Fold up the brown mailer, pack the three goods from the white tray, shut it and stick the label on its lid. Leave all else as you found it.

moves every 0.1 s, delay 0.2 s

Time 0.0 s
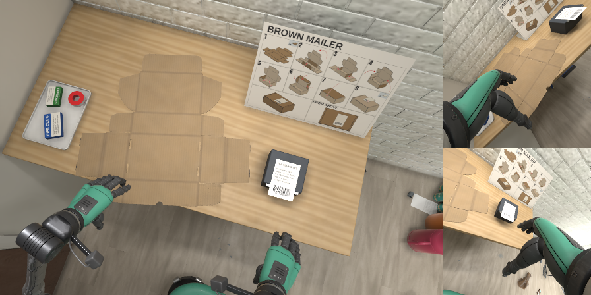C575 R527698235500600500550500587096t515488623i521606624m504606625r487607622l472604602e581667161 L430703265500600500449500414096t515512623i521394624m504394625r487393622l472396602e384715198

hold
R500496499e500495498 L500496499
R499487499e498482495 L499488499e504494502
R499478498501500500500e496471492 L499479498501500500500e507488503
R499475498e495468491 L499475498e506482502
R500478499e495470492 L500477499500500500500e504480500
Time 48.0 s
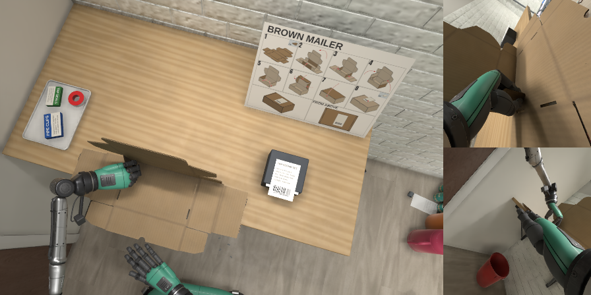C575 R441781228466580550433442547030t556604575i527644597m504653602r482645598l460623585e538744142 L430749294523590538403524503000t513463622i521448626m504450623r488443621l473437609e391722199

R501478514498500498500
R501471507495501499500
R501465505492501500500
R502463507489500501500
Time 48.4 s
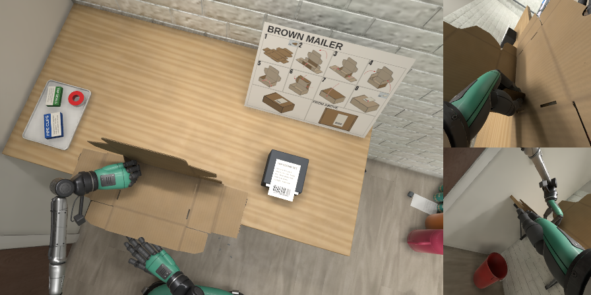C575 R442775235467581548432444548030t556604575i527644597m504653602r482645598l461622586e540741150 L430749294523590538403524503000t513463622i521448626m504450623r488443621l473437609e391722199

R503462510487500501500
R505465516487500498500l498503496
R507469521488500494500l497504495
R509478525488500491500
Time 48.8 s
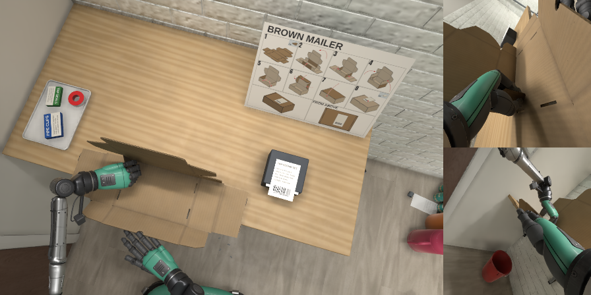C575 R443761237467588534434452558030t556604575i527644597m504654602r483645598l463618591e545735162 L430749294523590537403524503000t513463622i521448626m504450623r488443621l473437609e391722199

R510486527489500489500l495506493
R510496526490500489500l495507492
R509503522491501490500l494506493
R506505515493501493500
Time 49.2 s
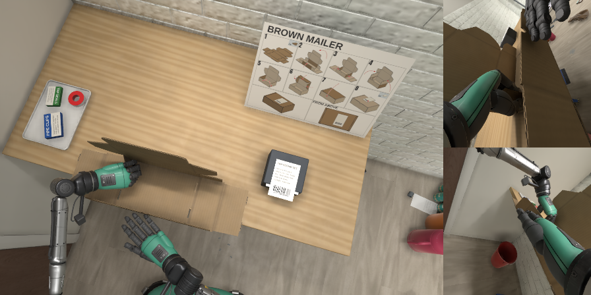C575 R447753245479596519429471564030t556604575i527644597m504654602r483645598l463621587e543726176 L430749294523590538403524502000t513462622i521447626m504450623r488443621l473437609e391722199

Rl495502496
R501502503499500500500l496501498
R499501500501500502500
R496500493505501506500l497501498
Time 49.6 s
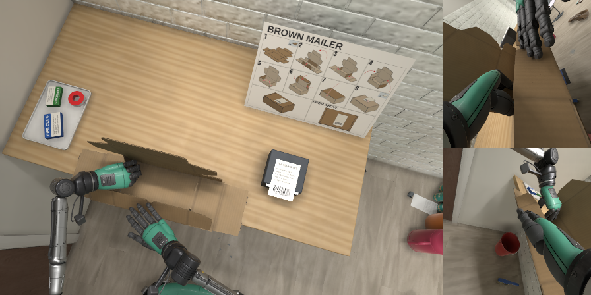C575 R449754249487598512427482566030t556604575i527644597m504654602r483645598l460626581e542723180 L430749294523590538403524502000t513462622i521447626m504450623r488443621l473437609e391722199

R493500486508501510500l497500500
R495499480507502510500
R499493478504503507500l499499501e511512478
R509481478498505500500l500498503e511503489
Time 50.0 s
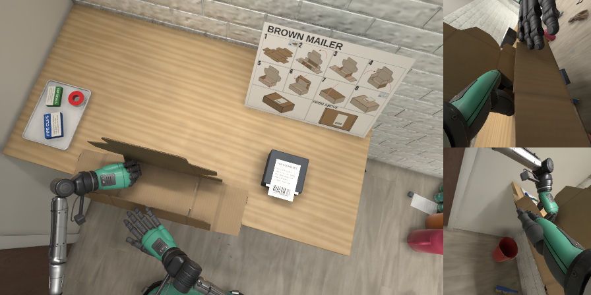C575 R447753244477595521429469564030t556604575i527644597m504654602r483645598l457627580e545728172 L430749294523590538403524502000t513462622i521447626m504450623r488443621l473437609e391722199

R519469481493507494500l500498502e510494501
R526466487492509492500l502497504e509489508
R530469494492509493500l503498503
R535477505494509495500
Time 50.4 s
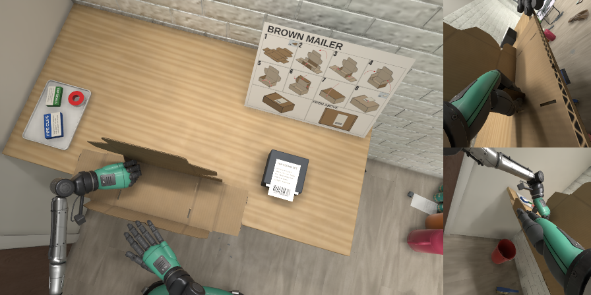C575 R452743235480596521435471570030t556604575i527644597m504654602r483645598l457624583e550727170 L430749294523590538403524502000t513462622i521447626m504450623r488443621l473437609e391722199

R540484514497510497500
R542488519499510499500
R540490519499509500500
R525494513499506499500
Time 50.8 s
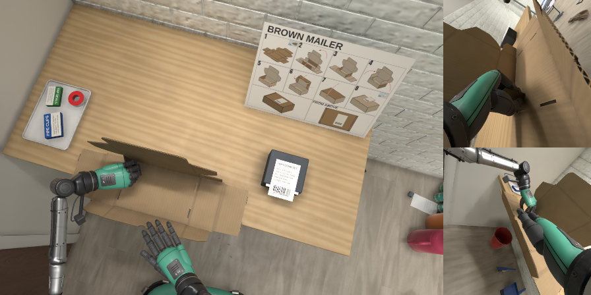C575 R467734236488598517444479580030t556604575i527644597m504654602r483645598l460623585e557723170 L430749294523590538403524502000t513462622i521447626m504450623r488443621l473437609e391722199

hold
hold
hold
hold
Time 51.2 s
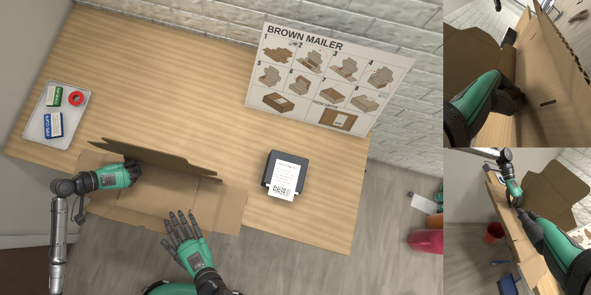C575 R476731240489598518450479584030t556604575i527644597m504654602r483645598l460623585e560722169 L430749294523590538403524502000t513462622i521447626m504450623r488443621l473437609e391722199

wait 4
Rt503498501i500498502m500499501
Rt519481511i498490510m500493506r500498502
Rt521453530i497482517m500483515r502490510l502497504
Rt499425543i495469522m500469518r503482515l505494507
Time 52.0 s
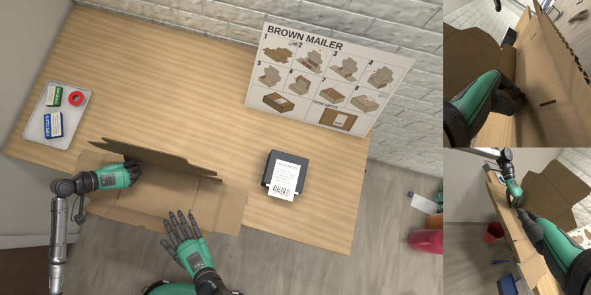C575 R476731240490598518450479584030t558602575i527642598m504653602r483645598l460623585e560722169 L430749294523590538403524502000t513462622i521447626m504450623r488443621l473437609e391722199

Rt456412539i496476516m500467516r504470519l508488512
Rt442431520i498482510m500476509r503479512l508488511
Rt460460503m500485503r502483507
Rt484482497r501491503l503495504
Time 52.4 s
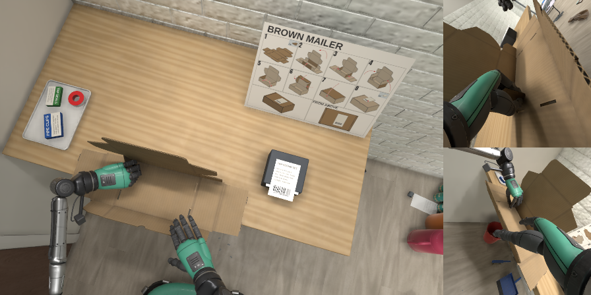C575 R476731240490598518450479584084t548515625i521612622m504617624r486619617l467614595e560722169 L430749294523590538403524502000t513462622i521447626m504450623r488443621l473437609e391722199

Rt492493498l502496503
R504499514498500500500t494506500i500496501m500493500r500493501l502493504
R512496534496499501500t495511501i500490501m500488500r500488500l502490506
R519493549494499501500t498504501i500497501m500497500r500492500l501494503
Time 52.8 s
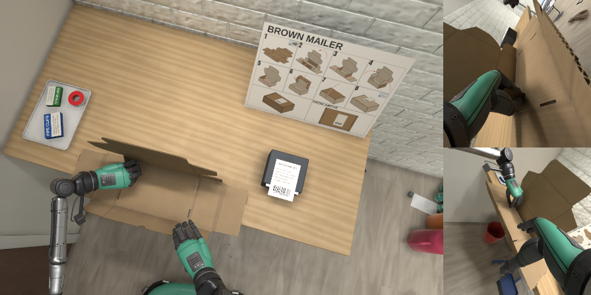C575 R476731240490598517450480584096t518488623i521604625m504606625r488607622l471606601e560721170 L430749294523590538403524502000t513462622i521447626m504450623r488443621l473437609e391722199

R521491554493499500500t500508502i500495500m500497501r500494500l500495502
R522491553494500500500t500503500i500500499m499496500r500498500l500502499
R523492550494501501500t500502499i500499499m500495500r500498500l500499501
R527498541494507504500t500499499i500499499
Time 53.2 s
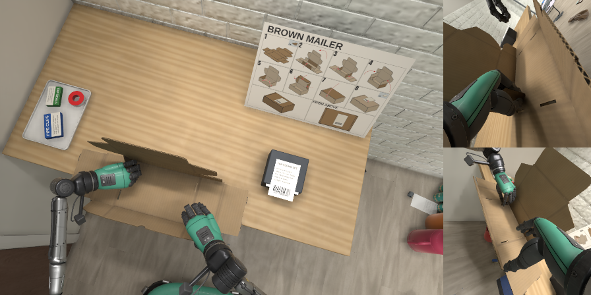C575 R484727258489599509449487585083t515499626i521596627m504599626r488596622l472596606e556714180 L430749294523590538403524502000t513462622i521447626m504450623r488443621l473437609e391722199

R532506529495514508500t500504500i500497500m500498500
R537513517496521511500t500499500i500499500m500499500l500499500
R541517509496526513500t500499500
R539520507496526513500m500501500
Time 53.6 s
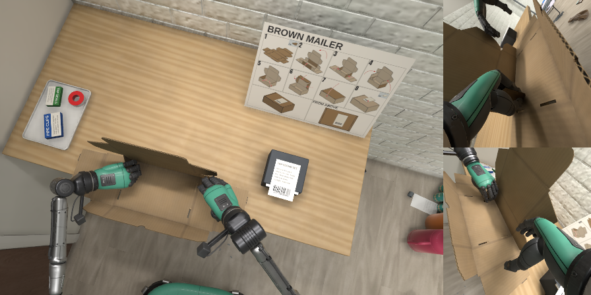C575 R496727272481598503461490592077t515501625i521594626m504594625r488595622l472596607e556713181 L430749294523590538403524503000t513462622i521447626m504450623r488443621l473437609e391722199

R533523509497523512500l500498501
R519526516498517509500
R502531523499510505500
R485528524l500501500
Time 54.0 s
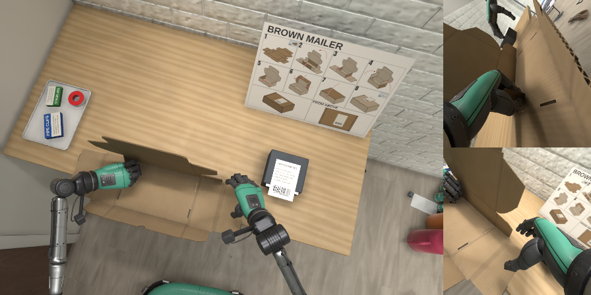C575 R511735275465593508497491600080t515500625i521594626m504594625r488595622l472595607e559719173 L430749294523590538403524502000t513462622i521447626m504450623r488443621l473437609e391722199

R473519518
R469510510e484500512
R472506503500499499500
R479505493500497498500
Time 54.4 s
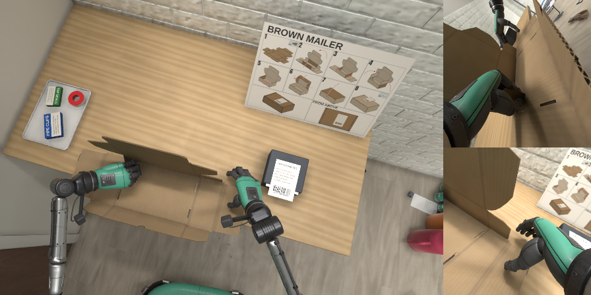C575 R504744283462592509503491600080t515500625i521594626m504595625r488595622l472595607e552720177 L430749294523590538403524502000t513462622i521447626m504450623r488443621l473437609e391722199

R486504482501495496500
R487504475501493493500
R483504475502491488500
R475503480503491484500i500498500
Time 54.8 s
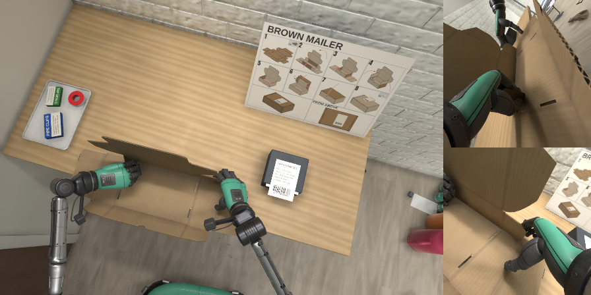C575 R497746277466594509498490599080t515500625i521595625m504595625r488595622l472595607e552722175 L430749294523590538403524503000t513462622i521447626m504450623r488443621l473437609e391722199

R469503487503492481500i500497500
R464502496502497482500
R461501505502503487500i501497501
R460500514501507493500
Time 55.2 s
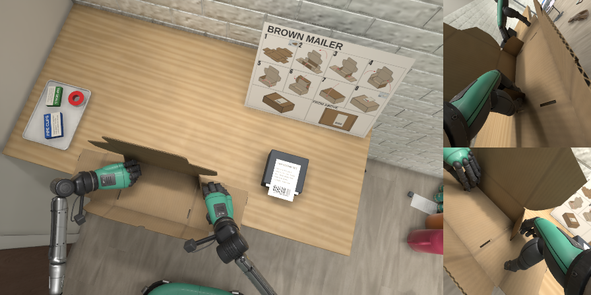C575 R488747270488599510485488598080t515500625i519594625m504595625r488595622l472595607e548722178 L430749294523590538403524502000t513463622i521447626m504450623r488443621l473437609e391722199

R462500522500509496500i503500500
R472500526500509498500i503502500
R482500523500506500500i501502500
R493500515500503500500
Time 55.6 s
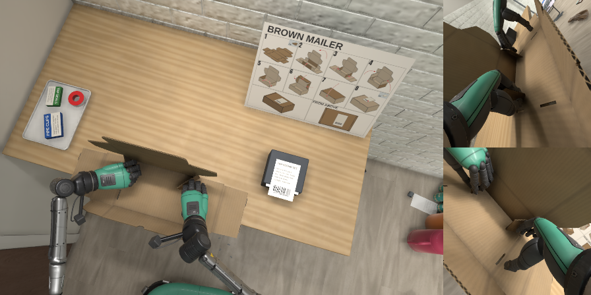C575 R473746275499599512495488599078t515500625i521592626m504594625r488595622l472595607e531719187 L430749294523590538403524503000t513462622i521447626m504450623r488443621l473437609e391722199

R500501504500500500500
R506499493500497500500
R513496484499494500500m500503500e526505491
R521488481499492500500m500502500
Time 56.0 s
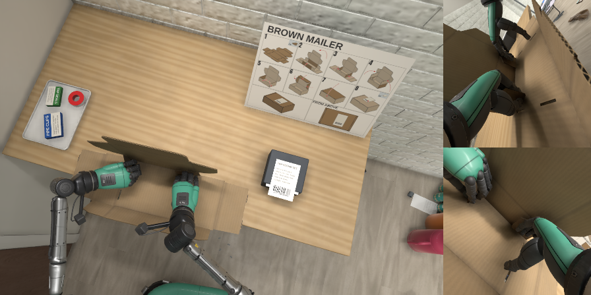C575 R471746279500599512498488599079t515500625i522594626m504593626r488595622l472595607e530719187 L430749294523590538403524502000t513462622i521447626m504450623r488443621l473437609e391722199

R526479483499490501500
R527472484498492501500m500501499
R524468481496497501500m500499500
R517467473493505499500
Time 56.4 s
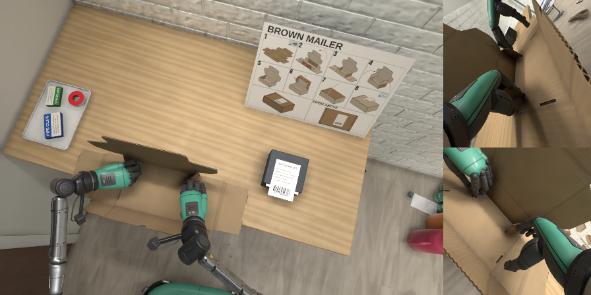C575 R479739270498599512487487598080t515500625i522594626m504596626r488595622l472595607e543719183 L430749294523590538403524502000t513462622i521447626m504450623r488443621l473437609e391722199

R508468465490512498500
R503476470490512498500
R500489485494507498500
hold
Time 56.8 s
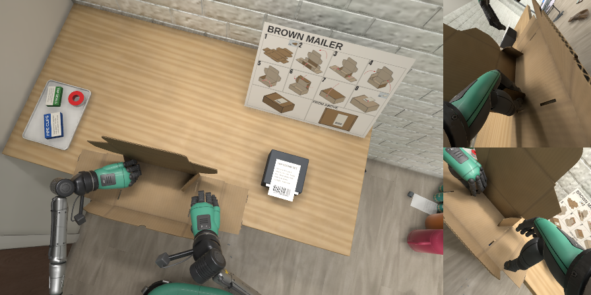C575 R485725257499600503496496600080t515500625i522594626m504594626r488595622l472595607e546717184 L430749294523590538403524502000t513462622i521447626m504450623r488443621l473437609e391722199

hold
hold
R500503480496501500500e505502495
R500504458492502500500e508507490
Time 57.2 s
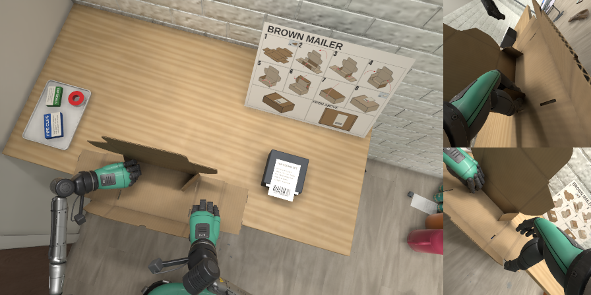C575 R485724255500600500500500600080t515500625i522594626m504594626r488595622l472595607e545716185 L430749294523590538403524502000t513462622i521447626m504450623r488443621l473437609e391722199

R501505448490502500500
R501508450490502500500e509508489
R500519460492502500500e514505488
R500530473494502500500e514507484
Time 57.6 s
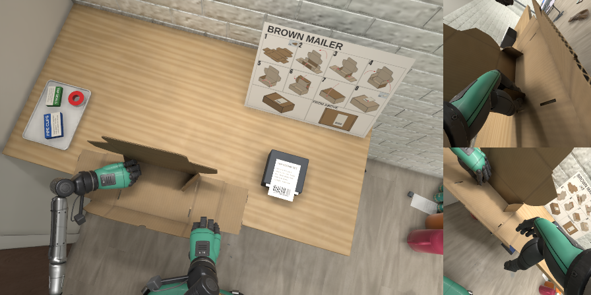C575 R485725240500600492502508600080t515500625i522594626m504594626r488595622l472595607e547719181 L430749294523590538403524502000t513462622i521447626m504450623r488443621l473437609e391722199

R500540488
R500542501498500500500
R501530514499499500500
R503513524
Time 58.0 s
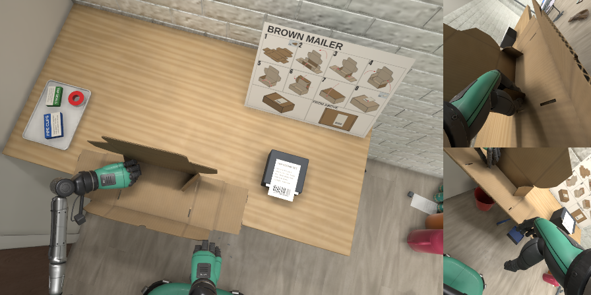C575 R486738227499599485505515599080t515500625i522594626m504594626r488595622l472595607e553723173 L430749294523590538403524502000t513462622i521447626m504450623r488443621l473437609e391722199

R505502533500498500500
R505497537
R500493538500497500500
R494491537500496500500
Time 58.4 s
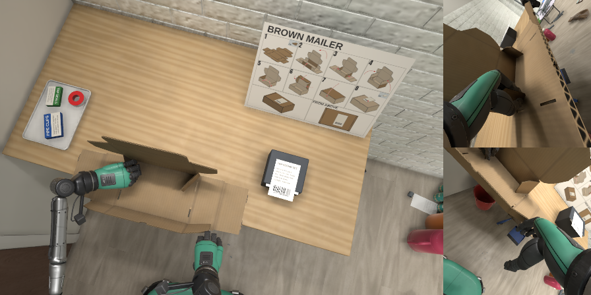C575 R487743237500599484502516599079t515500625i522594626m504594626r488595622l472595607e552722176 L430749294523590538403524502000t513462622i521447626m504450623r488443621l473437609e391722199

R485491532500496500500
R477493527500496500500
R470497519500496500500i499501499
R466501511
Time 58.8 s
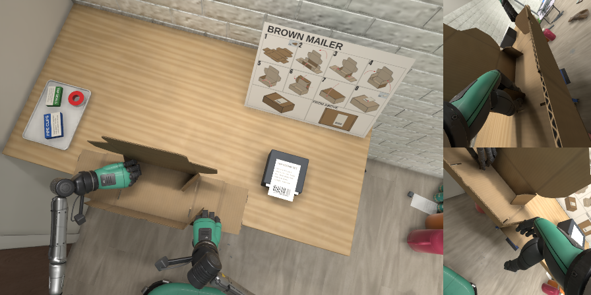C575 R484739250500599484497516599079t515500625i521593626m504594626r488595622l472595607e544717184 L430749294523590538403524502000t513462622i521447626m504450623r488443621l473437609e391722199

R466506501e479498509
R468510494
R475511492i501502500
R483509493
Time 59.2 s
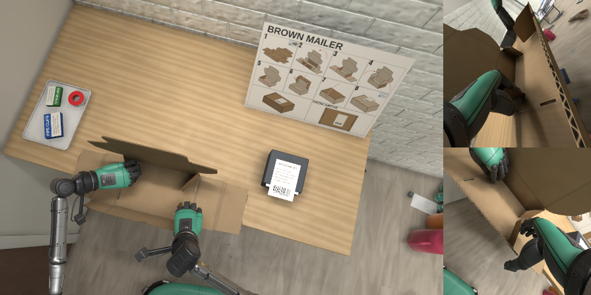C575 R470740253501599484495516599079t515500625i520594625m504594626r488595622l472595607e535716188 L430749294523590538403524502000t513462622i521447626m504450623r488443621l473437609e391722199

R495504499
R505498505i501500500
R518494510i501499500
R529492512i501499500
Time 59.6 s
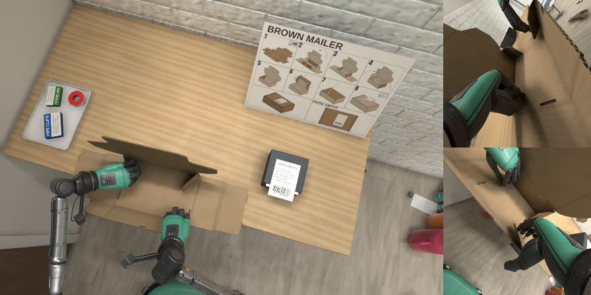C575 R465742250501599484495516599080t515500625i521596625m504594626r488595622l472595607e533717188 L430749294523590538403524502000t513462622i521447626m504450623r488443621l473437609e391722199

R536492507
R539493499500501500500
R540495489500503500500
R537497484499504500500
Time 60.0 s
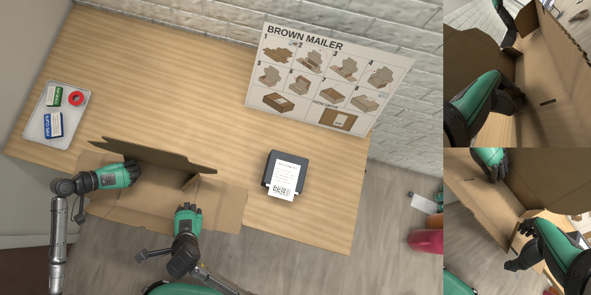C575 R477738252501599484495516599080t515500625i522595625m504594626r488595622l472595607e543717185 L430749294523590538403524502000t513462622i521447626m504450623r488443621l473437609e391722199

R523499489i499499501
R508501497
Ri499500500
hold
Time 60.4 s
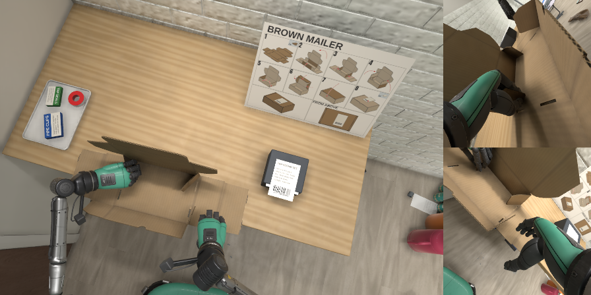C575 R490736247500599485499515599080t515500625i521595626m504594626r488595622l472595607e551718180 L430749294523590538403524502000t513462622i521447626m504450623r488443621l473437609e391722199

R500502501501501501500t500496500i500504500m500504500r500504500l500504498
R501507494507503506500t500490499i500509500m500510500r500509500l500508496
R501512486513505511500t500489499i500509499m500511500l500508496e524516466
R500515482517507514500i500506499r500507500l500506497
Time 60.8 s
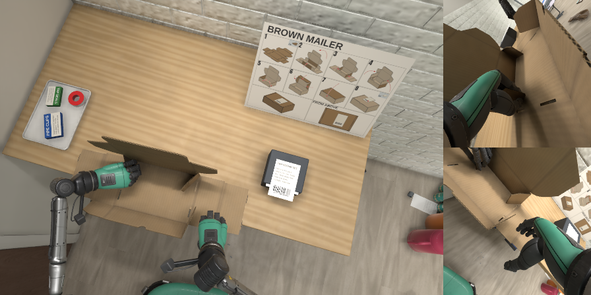C575 R490737246498599486499514599085t515497625i521598626m504597626r488597622l472597606e553720177 L430749294523590538403524502000t513462622i521447626m504450623r488443621l473437609e391722199

R499516482518507515500t500497499r500504500
R499516483518507515500l500501499
R498517483518507515500
R497517484518507516500
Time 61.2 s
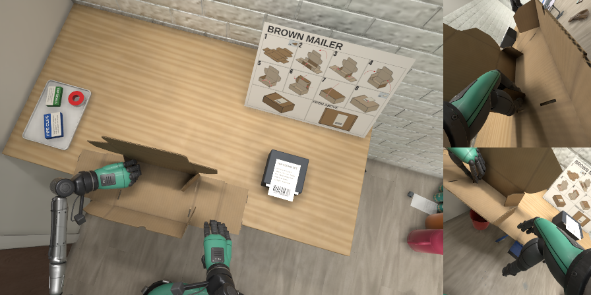C575 R489743240479597513508489599096t515488623i521605625m504606626r488607622l472604602e563727157 L430749294523590538403524502000t513462622i521447626m504450623r488443621l473437609e391722199

R496518486517507516500
R496518489517507515500
R496521492518506515500
R496530496518505514500e478514452
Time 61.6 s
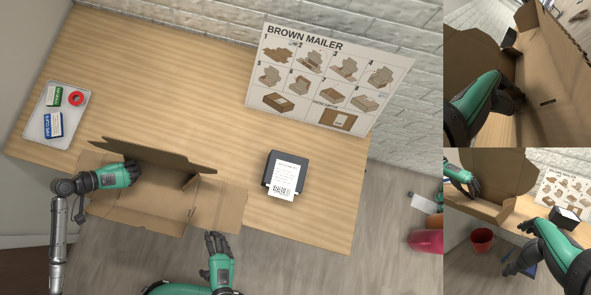C575 R488749233462584539523467592096t515488623i521604625m504606626r488607622l473601604e565732135 L430749294523590538403524502000t513462622i521447626m504450623r488443621l473437609e391722199

R496539500517504514500e464517455
R496539505513502511500e456518463
R497537508509501508500e457516476
R499530513507500506500e469512494
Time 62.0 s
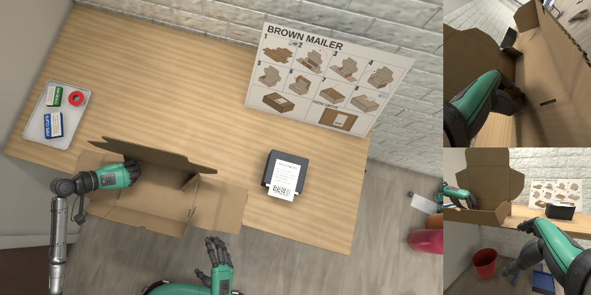C575 R486761232450562561536451579096t515488623i521604625m504606626r488607622l473601604e552738117 L430749294523590538403524502000t513462622i521447626m504450623r488443621l473437609e391722199

R502519522
R504507529501500502500
R505499530
R504494525
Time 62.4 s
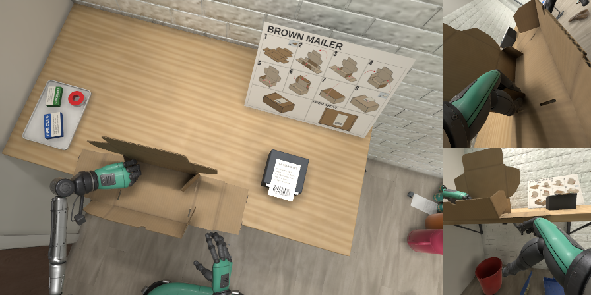C575 R486770239446553565539447575096t515488623i521604625m504606626r488607622l473601604e543742119 L430749294523590538403524502000t513462622i521447626m504450623r488443621l473437609e391722199

R502486516
R500478509500501499500
R499474505498500498500
R498471505496500495500i501502499
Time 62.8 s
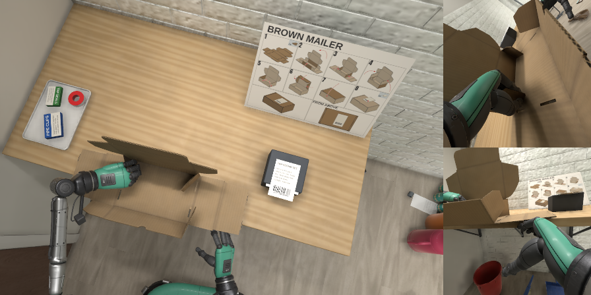C575 R487766247445552566540448575096t515488623i521604625m504606626r488607622l473601604e544742125 L430749294523590538403524502000t513462622i521447626m504450623r488443621l473437609e391722199

R497470506493500492500i501504499r500503499
R496475504491500491500r500505498
R497488502493499493500i501505498r500503499
Ri501504499
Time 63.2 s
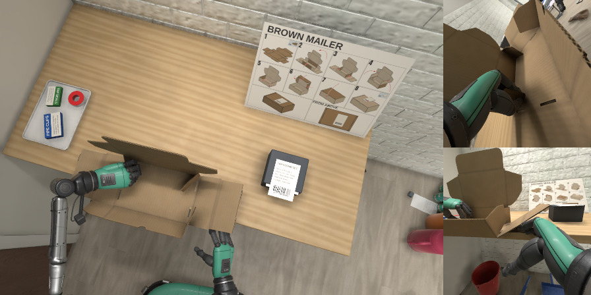C575 R486754248450560562537450578096t515488623i521604625m504606626r488606622l473601604e556737135 L430749294523590538403524502000t513462622i521447626m504450623r488443621l473437609e391722199

Rr500499500
hold
hold
R491494506499509499500t500506502i501499501m500499500r500497500l499497501
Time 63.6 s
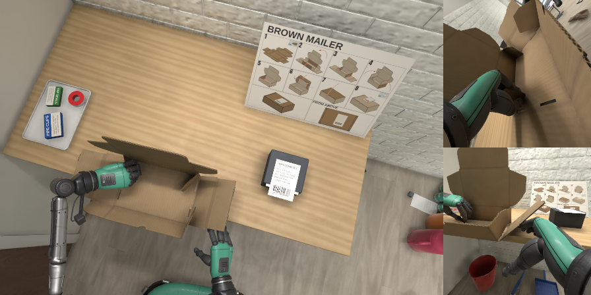C575 R486752248452565559534452581096t515488623i521607624m504606626r488607621l473602604e557736137 L430749294523590538403524502000t513462622i521447626m504450623r488443621l473437609e391722199

R484488510499518498500t500511502i500493502m500493500r500492500l499495503e459519510
R480485511498523497500t500509501i500488501m500488499r500487500l500495503e448520514
R482486512497522496500i500494501m500489500r500494500l500497501e447515518
R485486512495518495500t500503500i501497500m500495500r500494500e457507525
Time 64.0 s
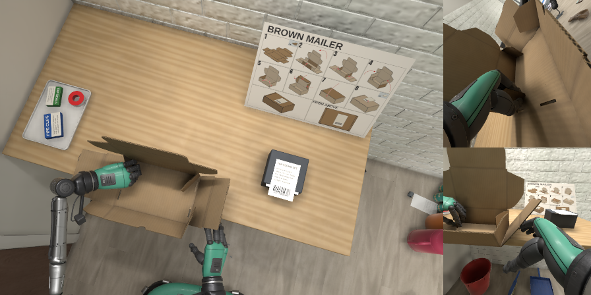C575 R482748250467567567549452573086t515497625i520598626m504599625r488598621l472596607e544742140 L430749294523590538403524502000t513462622i521447626m504450623r488443621l473437609e391722199

R489487513493513494500t500501500i501501500e470499531
R492488514491509493500t500505501i501498500m500499500l499502499e476496531
R493488514489506492500t500511501i500495500m500497500e476495528
R494489513490503492500t500517501i500491501m500495500
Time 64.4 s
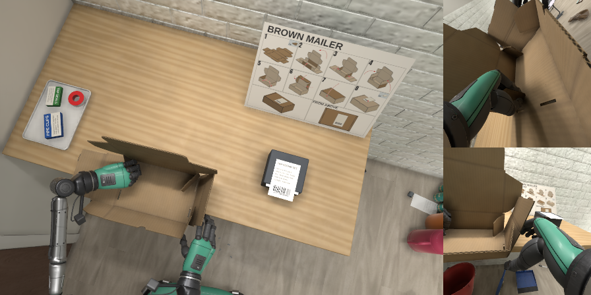C575 R478743255486574565560454565079t515500625i521595626m504594625r488592621l473590609e530743151 L430749294523590538403524502000t513462622i521447626m504450623r488443621l473437609e391722199

R495489513492501492500t501515500r500497500l499501500
R495489514493500491500t502513499i501494500m500496500r500495500l499499500
R494489515493499490500m500496500r500494500l500498500
R493489517494498491500t502505499i501498499m500496500r500494500l500495500
